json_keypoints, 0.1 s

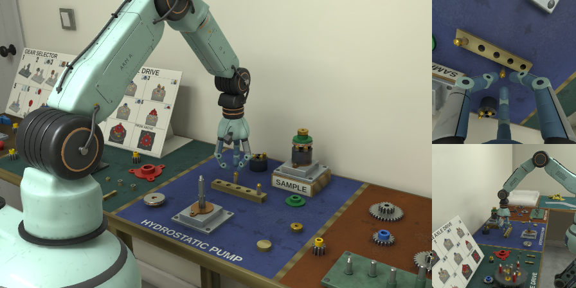R 525 -4 73, 1 0 -100, 8 100 0, 23, tips 0 -20 146, 17 9 146, -17 10 147. Base. Camera -508 -736 657, 73 57 -38, 60 -80 -3
{"arm": {"points": [524.0, -4.1, 192.5, 523.3, -25.5, 72.5, 526.7, 17.7, 72.6], "thumb": [0.0, -20.0, 146.5], "index": [17.1, 9.5, 146.5], "middle": [-16.9, 9.6, 146.7]}, "base": [0.0, 0.0, 0.000]}

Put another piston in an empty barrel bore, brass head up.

{"arm": {"points": [524.1, -5.6, 182.5, 523.5, -26.0, 62.5, 526.8, 15.3, 62.6], "thumb": [0.0, -17.4, 146.5], "index": [15.1, 8.6, 146.5], "middle": [-14.3, 8.2, 146.7]}, "base": [-0.1, -0.1, 0.000]}
